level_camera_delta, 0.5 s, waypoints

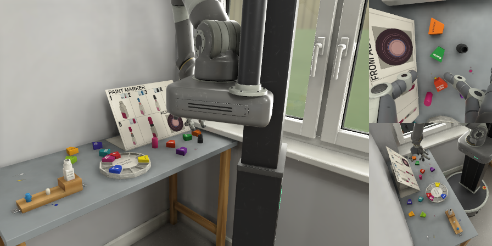R -12 425 1351, -9 99 15, 65 17 -74, 58, tips 0 -41 176, 30 125 157, 0 40 178, -30 121 160. Camera 541, 0 31 95, 100 -1 0

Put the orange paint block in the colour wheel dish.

R578535572480517489501t500500500i500500500m500500500r500504496
